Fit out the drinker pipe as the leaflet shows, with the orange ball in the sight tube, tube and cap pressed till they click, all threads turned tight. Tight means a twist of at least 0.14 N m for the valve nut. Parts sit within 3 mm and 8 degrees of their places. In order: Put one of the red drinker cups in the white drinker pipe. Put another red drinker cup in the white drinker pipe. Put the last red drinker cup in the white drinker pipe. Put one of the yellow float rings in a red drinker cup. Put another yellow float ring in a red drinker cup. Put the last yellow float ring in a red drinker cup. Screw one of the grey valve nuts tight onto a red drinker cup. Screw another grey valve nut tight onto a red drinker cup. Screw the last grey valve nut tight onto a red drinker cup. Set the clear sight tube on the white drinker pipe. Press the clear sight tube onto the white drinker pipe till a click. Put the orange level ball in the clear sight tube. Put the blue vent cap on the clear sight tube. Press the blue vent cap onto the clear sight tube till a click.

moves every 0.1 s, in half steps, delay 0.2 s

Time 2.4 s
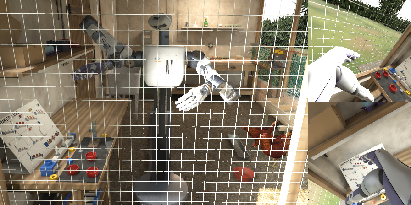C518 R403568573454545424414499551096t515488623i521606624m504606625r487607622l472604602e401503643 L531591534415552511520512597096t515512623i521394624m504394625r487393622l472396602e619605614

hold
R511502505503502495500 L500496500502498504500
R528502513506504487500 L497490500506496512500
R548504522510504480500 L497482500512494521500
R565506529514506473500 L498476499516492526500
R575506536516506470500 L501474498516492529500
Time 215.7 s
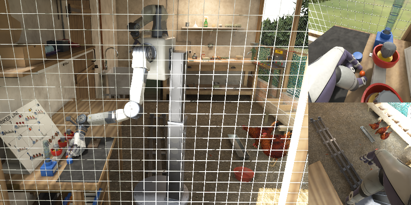C518 R465555753467592520582518555096t515488623i521606624m504606625r487607622l472604602e511479783 L381677552447576463444500583009t515470625i515436626m506456574r490460567l478461560e471620585

hold
Lt499494500i501506500
hold
Lt499494500i501507500
Lt499497499i500504499r500500499
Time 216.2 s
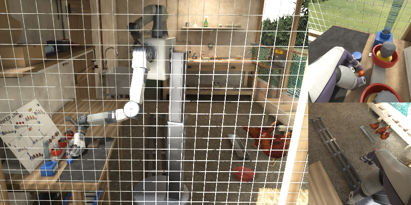C518 R465555753467592519582518555096t515488623i521606624m504606625r487607622l472604602e511479783 L381677552447576464444500583005t516468625i516439626m506456574r490460567l478461560e471620586

Lt500493497i501507497m500500498r500500497l501500498
Lm500500497l501500497
L500488500t499491498i501508498m500500497r500500497
L500464500t499493499i501506499m500500497r500500497l500500497e506494485
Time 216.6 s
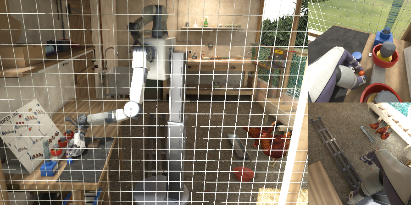C518 R465555753467592519582518555096t515488623i521606624m504606625r487607622l472604602e511479783 L381677551447576464444500583004t516468625i516441626m506456573r490460565l479461559e471620586

L500434497t500493499m500500497e507488476
L499412494r500499498l500499498e508486471
L497398490t501493498e505484469
L494396484e498482469
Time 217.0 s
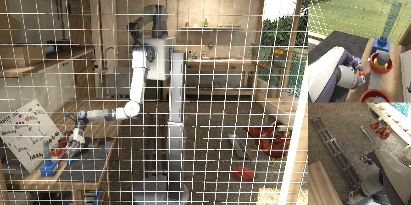C518 R465555753467592520582518555096t515488623i521606624m504606625r487607622l472604602e511479783 L381670551447576464444500583004t515467625i516440626m506456570r490460562l479461556e472619583

L491398474e492478467
L490402463e486474465
L484410450m500500499e481472464
L479420436t502493498e477468464
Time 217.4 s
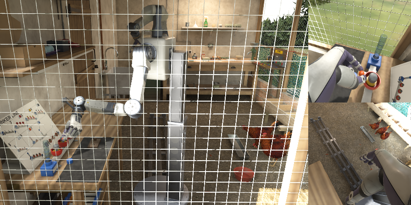C518 R465555753467592519582518555096t515488623i521606624m504606625r487607622l472604602e511479783 L379645547447576464444500583003t515467625i516440626m506456569r490459561l479460555e472615576

L475438421e477466464
L473458410e476466468
L473478410e477470474
L474494415e478476479
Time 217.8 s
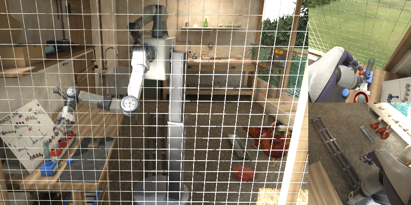C518 R465555753467592519582518555096t515488623i521606624m504606625r487607622l472604602e511479783 L375629532447576464444500583003t516467625i516440626m507456568r490459561l479460555e468608568

L483504438e482484487
L493504473
hold
hold
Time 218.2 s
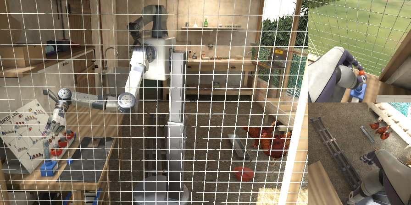C518 R465555753467592520582518555096t515488623i521606624m504606625r487607622l472604602e511479783 L370628516447577464444500583003t516467625i516440626m507456568r490459561l479460555e463603563

hold
hold
hold
L500500503
hold
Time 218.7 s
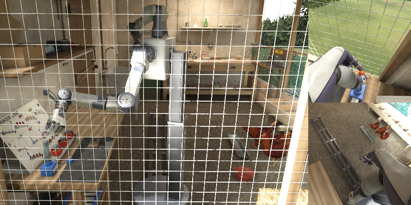C518 R465555753467592519582518555096t515488623i521606624m504606625r487607622l472604602e511479783 L370628516447576464444500583003t516467625i516440626m507456568r490459561l479460555e463603563

hold
hold
L501512498
L501522496500498500500
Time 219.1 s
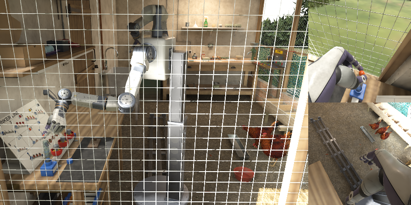C518 R465555753467592520582518555096t515488623i521606624m504606625r487607622l472604602e511479783 L370628517447576464444500583003t516467625i516440626m507456568r490459561l479460555e463603563

L502524497
L500516500
L500510500
hold
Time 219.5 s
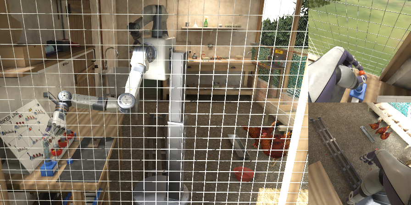C518 R465555753467592520582518555096t515488623i521606624m504606625r487607622l472604602e511479783 L371631516447576463443500582003t516467625i516440626m507456568r490459561l479460555e463604564

hold
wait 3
L500498500
hold
L500498500
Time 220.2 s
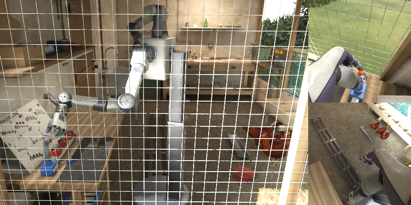C518 R465555753467592520582518555096t515488623i521606624m504606625r487607622l472604602e511479783 L371632516447576463443500582003t516467625i516440626m507456568r490459561l479460555e464604565

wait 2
Lt500495499i500505499
Lt500498500i500502500
Lt500501500i500499500
Lt500503500i500497500
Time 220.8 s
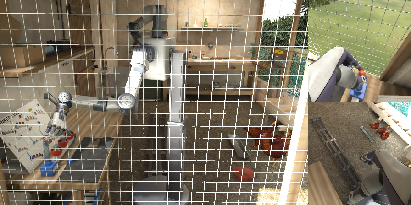C518 R465555753467592520582518555096t515488623i521606624m504606625r487607622l472604602e511479783 L371632516447576463443500582003t516467625i516440626m507456568r490459561l479460555e463604565

Lt500505499i500495499
Lt500508499i500492499m500500502r500500502l500500502
Lt499504499i499495499r500501503l500501503
Lt499502500m500499503
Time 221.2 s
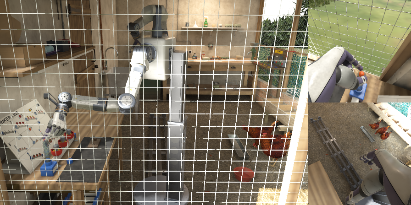C518 R465555753467592520582518555096t515488623i521606624m504606625r487607622l472604602e511479783 L371632516447576463443500582008t516470625i516437626m507456568r490459561l479460555e463604565

L503502502m500500502r500500502l500501502
L518514513501506498500m500500502r500500502l500500502
L533528526501514498500i500501500m500500502
L551544539500524500500t500499500m500500502r500500502e587514496
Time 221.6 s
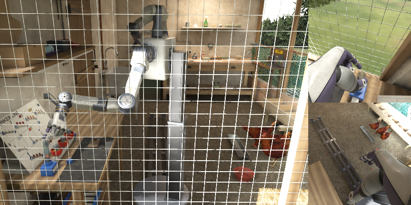C518 R465555753467592520582518555096t515488623i521606624m504606625r487607622l472604602e511479783 L371632516447576463443500582015t515474624i515432625m507456571r490460564l478461558e464604565

L564554545499532502500e610508495
L568560549502536501500m499500502e616502499
L564560548502538501500e608494503
L561564546500538500500m500500501e600488505
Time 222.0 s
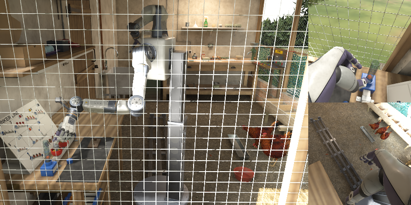C518 R465555753467592519582518555096t515488623i521606624m504606625r487607622l472604602e511479783 L381641524442577472457501590014t515474624i515432625m507456573r490460566l478461559e481607564

L559566545500538500500e590482505
L549566538500534500500e571484504
L538562529500530500500e550488506
L521540515500518500500e527492504
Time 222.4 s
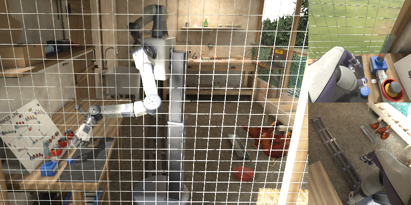C518 R465555753467592519582518555096t515488623i521606624m504606625r487607622l472604602e511479783 L394654535437577490484500599014t515474624i515433625m506456574r490460566l478461559e502605565

Le507496500
hold
hold
hold
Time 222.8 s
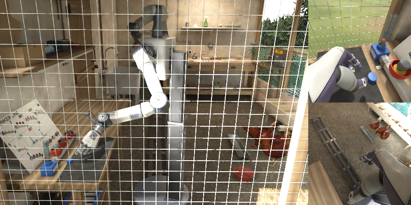C518 R466555753467592519582518555096t515488623i521606624m504606625r487607622l472604602e511479783 L399663539436576499498500600014t515474624i515433625m506456574r490460566l478461559e509603566

hold
L478524499t500509500i500491500
L457550499502502501500
L452554498
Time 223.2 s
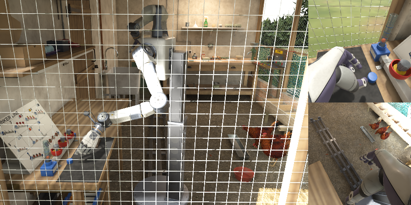C518 R465555753467592519582518555096t515488623i521606624m504606625r487607622l472604602e511479783 L399663539436577498498500600014t515474624i515432625m506456574r490460566l478461559e509603566

L463542500
L474530501e467516508
L486518500e478508504
L494508498e489504502
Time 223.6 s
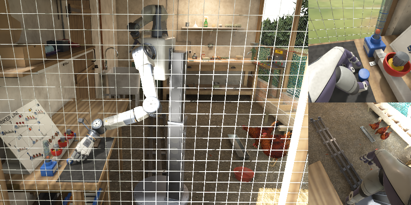C518 R465555753467592520582518555096t515488623i521606624m504606625r487607622l472604602e511479783 L389674539435576500499499600027t515482624i515424625m506456574r490460566l478461559e499609569

Le496502502
hold
hold
Lt500494500i500505500
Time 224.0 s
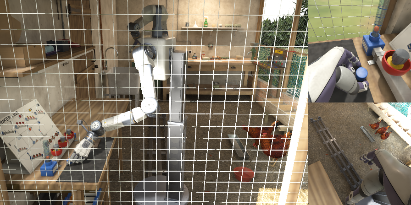C518 R465555753467592519582518555096t515488623i521606624m504606625r487607622l472604602e511479783 L388676539435576500499500600027t515482624i515424625m506456574r490460566l478461559e496610570

hold
Lt500495500i500505500
Lt500496500i500505500
Lt500496500i500505500
